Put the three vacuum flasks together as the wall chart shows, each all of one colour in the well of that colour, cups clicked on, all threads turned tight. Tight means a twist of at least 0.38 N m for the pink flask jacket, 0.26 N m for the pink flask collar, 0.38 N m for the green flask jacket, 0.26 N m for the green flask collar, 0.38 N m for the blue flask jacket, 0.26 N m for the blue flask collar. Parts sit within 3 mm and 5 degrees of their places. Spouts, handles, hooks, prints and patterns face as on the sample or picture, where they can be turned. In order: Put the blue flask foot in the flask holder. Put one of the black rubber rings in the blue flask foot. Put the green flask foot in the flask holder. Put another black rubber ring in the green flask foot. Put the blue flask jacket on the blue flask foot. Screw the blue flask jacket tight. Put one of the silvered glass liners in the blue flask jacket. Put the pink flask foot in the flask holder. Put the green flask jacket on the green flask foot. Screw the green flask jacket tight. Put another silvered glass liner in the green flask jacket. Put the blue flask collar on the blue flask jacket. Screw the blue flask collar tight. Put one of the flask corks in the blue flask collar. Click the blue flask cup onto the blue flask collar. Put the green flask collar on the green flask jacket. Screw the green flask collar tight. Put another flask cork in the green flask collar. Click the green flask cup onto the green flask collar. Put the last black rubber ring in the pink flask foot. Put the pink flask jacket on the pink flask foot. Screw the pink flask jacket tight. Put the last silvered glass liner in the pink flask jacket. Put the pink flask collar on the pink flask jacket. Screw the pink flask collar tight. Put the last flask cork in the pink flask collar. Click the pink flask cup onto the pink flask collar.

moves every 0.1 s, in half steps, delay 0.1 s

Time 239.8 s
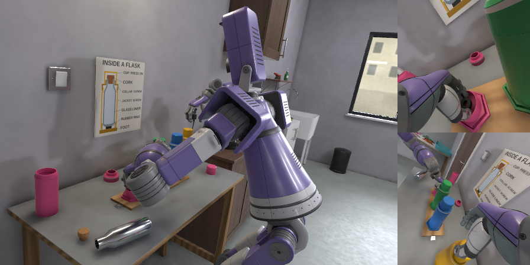C514 R503566591500600500410500456047t515516624i524578625m506578625r490541566e593542608 L447626496500600501596501472024t514474624i524434625m506437624r489457556e474579413

L500470500m500494502
L500464500t500502501m500500501
L500472500t501496500i500499500m500501500r500501504
Lt501494500m500502499r501502506
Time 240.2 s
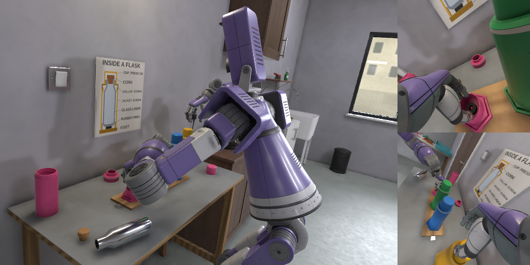C514 R503566591500600500410500456047t515516624i524578625m506578625r490541566e593542608 L447619496500600501596501472033t514481625i524434625m506431626r489457556e473577413

Li500499500r501502508
Li500499500
L496500500t500502500i500496500m500497500r500500504
L483492492t500508500i500491500m500491500
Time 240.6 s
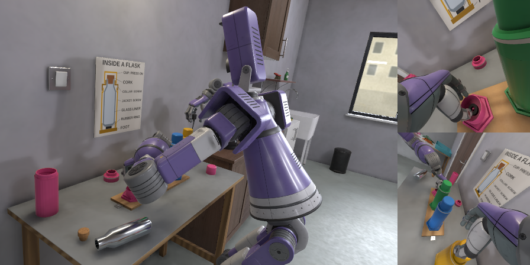C514 R503566591500600500410500456047t515516624i524578625m506578625r490541566e593542608 L447619496500600501596500472028t515475625i524432625m506432625r490460564e472577413

L468482481t500513500i500486500m500486500r500500502
L449470471t500516500i500483500m500483500
L432462461t500518500i500483500m500483500e491450469
L420456456500496500500t500516500i500485500m500485500e491448471
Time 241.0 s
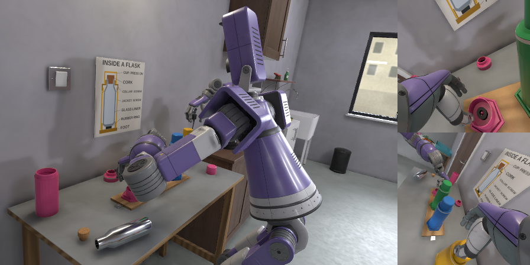C514 R503566591500600500410500456047t515516624i524578625m506578625r490541566e593542608 L438614491500600501596500472059t515490625i524416626m506416626r490460566e471570408

L418456453500490500500
L416454453500482500500
L420456454500472500500
L418454453500468500500
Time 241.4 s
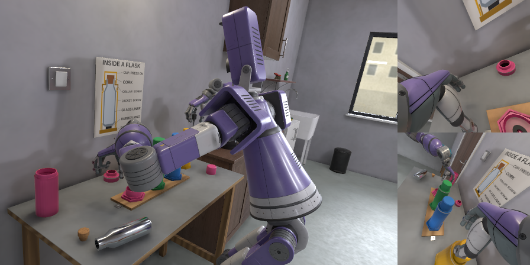C514 R503566590500600500410500456047t515516624i524578625m506578625r490541566e593542608 L420605482500600501598500482084t515503625i524404626m506404626r490460566e469563405

L418454453498466500500
L418456453498466500500
L418458455498468500500
L416460455500468502500
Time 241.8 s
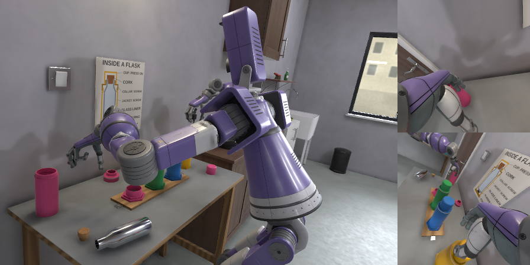C514 R503566591500600500410500456047t515516624i524578625m506578625r490541566e593542608 L402595471501600500600499507084t515503625i524404626m506404626r490460566e465561410

L416466453500468502500e474484534
L416478453498466502500e474484540
L422492456498466502500
L447514470498468502500
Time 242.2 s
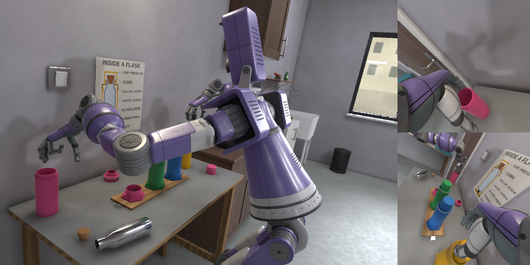C514 R503566590500600500410500456047t515516624i524578625m506578625r490541566e593542608 L384588461501600500595499532084t515503625i524404626m506404626r490460566e460558419

L472530483498470502500
L489524493498480502500
hold
hold
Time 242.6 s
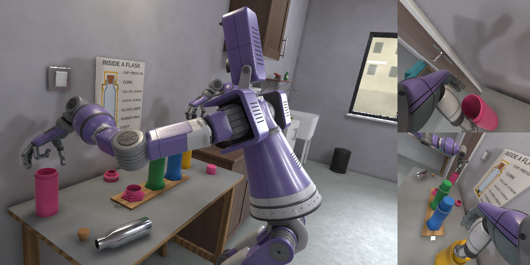C514 R503566591500600500410500456047t515516624i524578625m506578625r490541566e593542608 L379593458501600500588499548084t515503625i524404626m506404626r490460566e458559423

L500518500
L500538500502500502500t500496501i500502501m500502500r500500499
L500548500t500499500i500502500r500501500
L500548498t500497500i500504500m500505500r500501500
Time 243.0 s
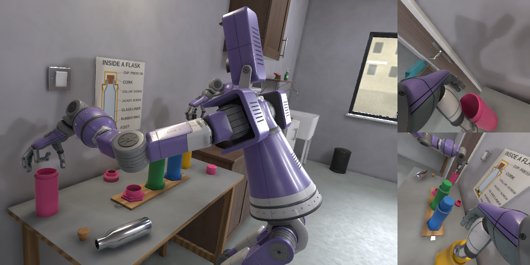C514 R503566591500600500410500456047t515516624i524578625m506578625r490541566e593542608 L379598458500600500588500548082t515501625i524404626m506404626r490460566e460562423

L500540500t500499499i500502499m500505500r500500501
L500528500t500498500i500503500m500505500
L500514502t500497500i500504500m500505500
Lt500496500i500505500m500505500
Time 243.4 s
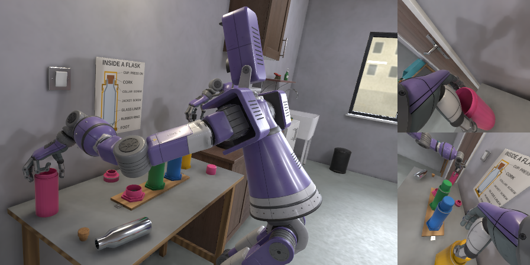C514 R503566591500600500410500456047t515516624i524578625m506578625r490541566e593542608 L378605458500600500588500548075t515499625i524408626m506410626r490460567e460564423

Lm500505500
Lt500497500i500504500m500501500
Lt500502500i500505500
Lm500499500
Lt500492500i500502500m500504499r500500499
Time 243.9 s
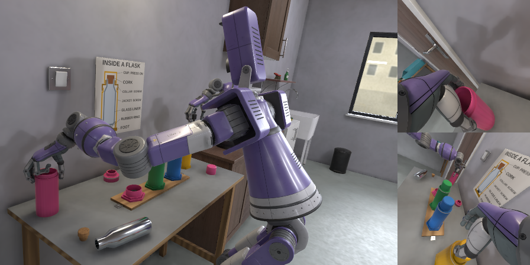C514 R503566591500600500410500456047t515516624i524578625m506578625r490541566e593542608 L378605458500600500588500548069t515498625i524414625m506413626r490460567e460564423

Lt501480500i499505500m500509499r500500497
L500498500t502470498i499511500m500513498
L500494500t501473498i499512499r500500497
L504480500500496500500i499514499m500514497r500500497
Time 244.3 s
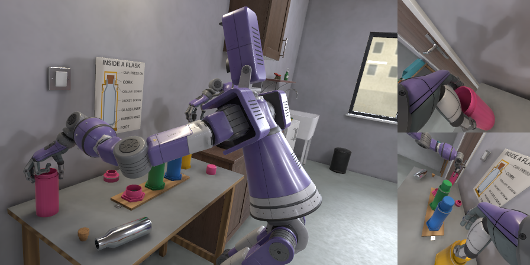C514 R503566591500600500410500456047t515516624i524578625m506578625r490541566e593542608 L379605458500600500588500548065t515494625i524414626m506414625r490460564e460564423

L510468505500494500500r500500497
L532460519500492502500r500500497
L559460534500492500500t501474497m500513498r500500497
L576470542500492500500e503498490
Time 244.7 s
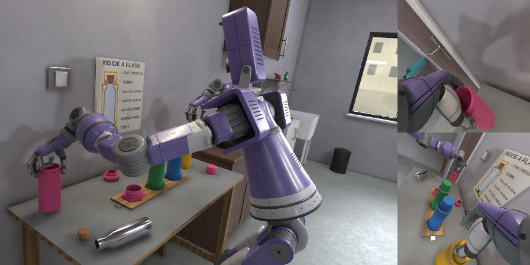C514 R503566591500600500410500456047t515516624i524578625m506578625r490541566e593542608 L383599461499600500585501552065t515495625i524415625m506415625r490460560e460563422

L584478547500492500500r500499497
L586486547500492498500
L587488549500492498500
L587488551500494498500r500499499e491490511
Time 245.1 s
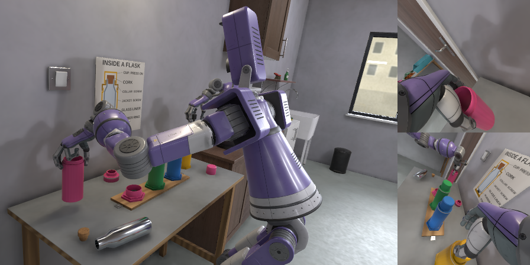C514 R503566590500600500410500456047t515516624i524578625m506578625r490541566e593542608 L401594470499600501582501557065t515495625i524415625m506415625r490459557e461565422

L585490551500494498500e478440502
L585492549500492498500e470408503
L586494545500492498500r500499499e470404517
L588494545500492496500e474416534
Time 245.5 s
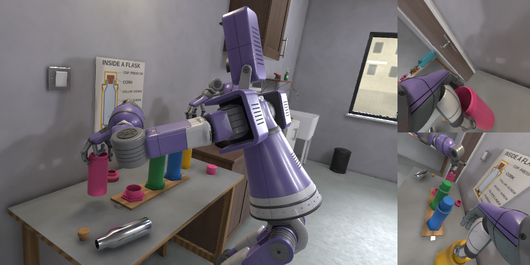C514 R503566590500600500410500456047t515516624i524578625m506578625r490541566e593542608 L420592481498600500579501561065t515495625i524415625m506415625r490458556e456550424

L588492547500492496500e477422548
L586492547500492498500e480428558
L578492542498492498500e485444563
L565492535498492498500e490456555
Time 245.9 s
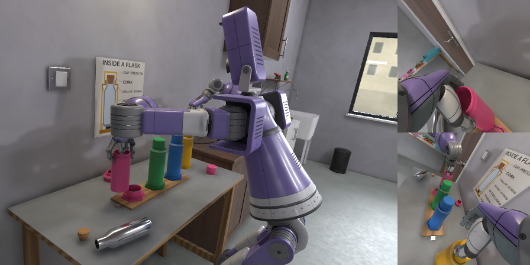C514 R503566591500600500410500456047t515516624i524578625m506578625r490541566e593542608 L438591491498600500576501566065t515495625i524415625m506415625r490457556e452535435

L547494527500492498500e495470546
L525498515500494498500e498484524
hold
hold
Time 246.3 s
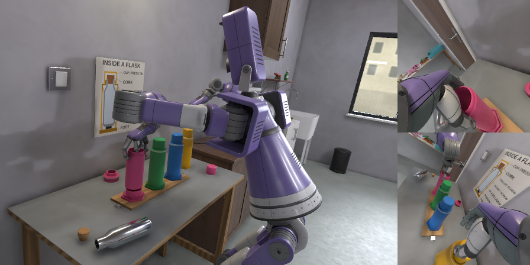C514 R503566591500600500410500456047t515516624i524578625m506578625r490541566e593542608 L447590496499600500572501569065t515495625i524415625m506415625r490457556e451531442

hold
L500506500502500498500
L502512500e500494498
L502516498e500490500
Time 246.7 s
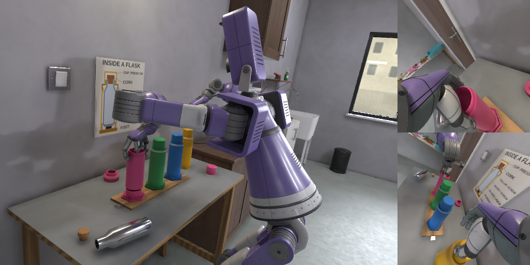C514 R503566591500600500410500456047t515516624i524578625m506578625r490541566e593542608 L447591496500600501572499569065t515495625i524415625m506415625r490457556e451531441

L500516500e500492502
L500518500e500496504
L500524500e499498506
L500522500e500498504
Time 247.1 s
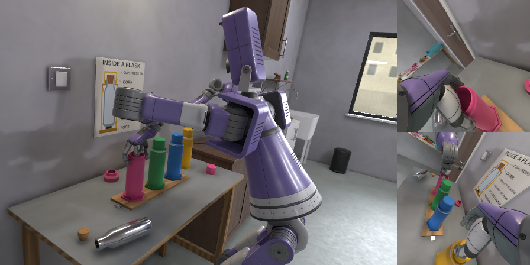C514 R503566591500600500410500456047t515516624i524578625m506578625r490541566e593542608 L447596496500600501572500569065t515495625i524415625m506415625r490457556e451530442

L500518500e500494504
L500516500e500492504
L500512500e501492508
hold
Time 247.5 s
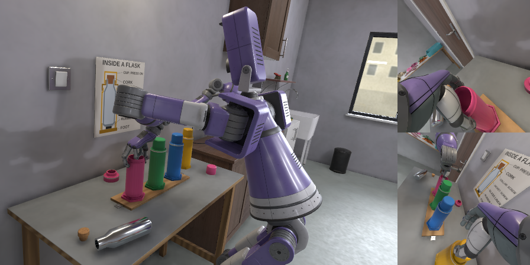C514 R503566591500600500410500456047t515516624i524578625m506578625r490541566e593542608 L447598496499600501572500569065t515495624i524415625m506415625r490457556e451528444

hold
hold
hold
L500510498500538498500
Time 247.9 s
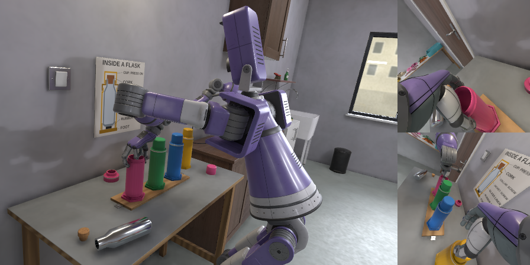C514 R503566591500600500410500456047t515516624i524578625m506578625r490541566e593542608 L447598496499600501572500569065t515495624i524415625m506415625r490457556e451528444

L500512498500578498500
L500512498500600500500e512492419
L500512498500610500500e522490404
L500512500500614498500e532500385
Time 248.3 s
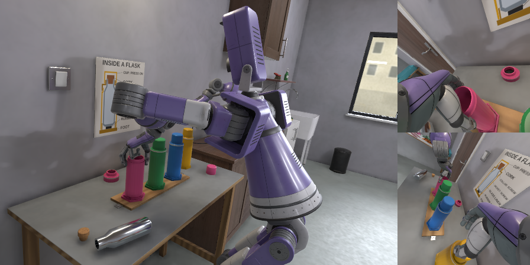C514 R503566591500600500410500456047t515516624i524578625m506578625r490541566e593542608 L446598496500600501600500509065t516495624i524415625m506416625r490457556e454525428

L500512500500612498500e542512386
L500512498500608500500e544514400
L500512498500606500500e543512418
L502512498500592498500e530510447
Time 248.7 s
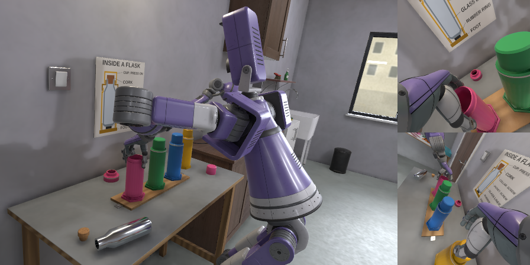C514 R503566590500600500410500456047t515516624i524578625m506578625r490541566e593542608 L447598496501600501576500435065t516495624i524415625m506416625r490457556e463527408

Re500494500 L500512498500580498500e519500472
L500512498500572498500e509492491
Re498506500 L500512498500570500500e502500498
L498512498500566500500e496512502
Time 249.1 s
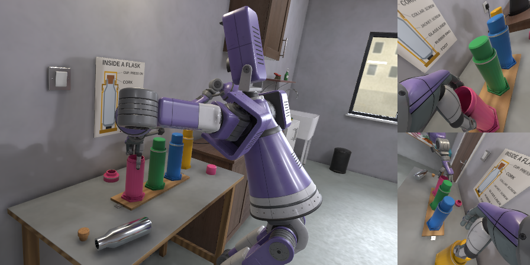C514 R503565591500600500410500456047t515516624i524578625m506578625r490541566e593541608 L447598497501600500529500404065t516496624i524415625m506416625r490457556e465526404

Re500506500 L500512498500564500500e491528507
L498512498500570500500e486538517
L500512498498582498500e477544532
L502512498500594498500e469540549
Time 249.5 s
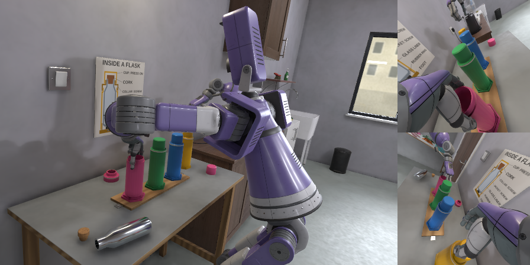C514 R503566590500600500410500456047t515516624i524578625m506578625r490541566e593543608 L447598497501600499478500402065t516495624i524415625m506416625r490457556e463532407

L502512500500598498500
L502512500500590500500t499478499i499510500m501509500
L502510500500560500500t499492500i500504500m500503500
L502510500500526500500t500501500i500499500m500499500
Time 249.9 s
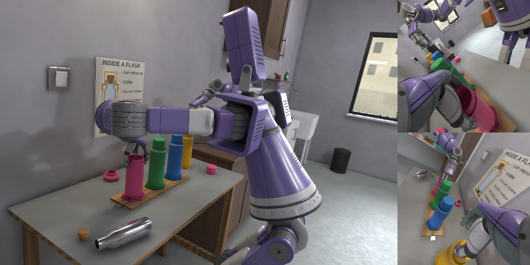C514 R503566591500600500410500456047t515516624i524578625m506578625r490541566e593542608 L447598497501600500426500432066t517496624i524415625m506415625r490457556e457536418

L500510498t500501500i500499500
L500508498t500501500i500498500m500498500
Lt500501500i500498500m500498500
Lt500504500i500494500m500494500r500500501
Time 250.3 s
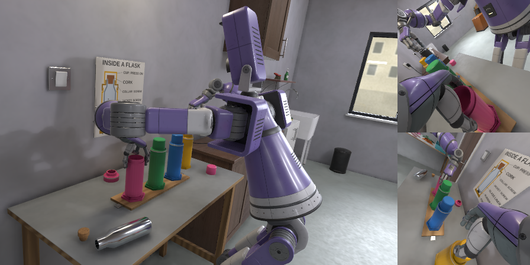C514 R503566591500600500410500456047t515516624i524578625m506578625r490541566e593542608 L447599497501600499425500434070t517499624i524413625m506414625r490457555e456537419

Lt499505500i500493500m500493500r500502505
L500500500500494500500t499502500r500504506
L500500500500464500500t499499500r500502509
L500500500500432500500r500500507e523492450
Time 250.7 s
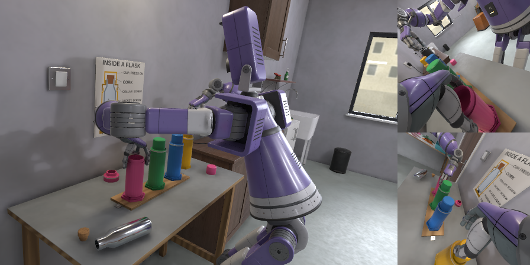C514 R503566591500600500410500456047t515516624i524578625m506578625r490541566e593542608 L447599497501600499432500426080t516502624i524406625m506407625r490461562e457537417

L500500498500414500500r500500503
L498502496500406500500r500500503
L498504498500412500500r500500502
L500504498500420498500
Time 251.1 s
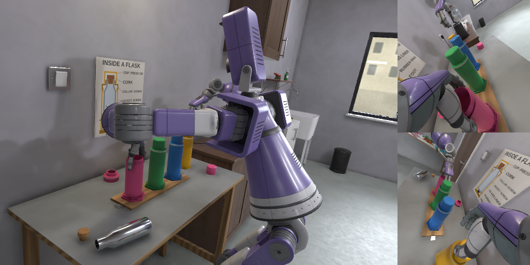C514 R503566590500600500410500456047t515516624i524578625m506578625r490541566e593542608 L447599497500600500491500400080t515501624i524406625m506407625r490460567e464535405

L502506498500424498500e514492481
L502506498500422498500
L502506496498422500500t500499501
L500508496498418500500r500501500
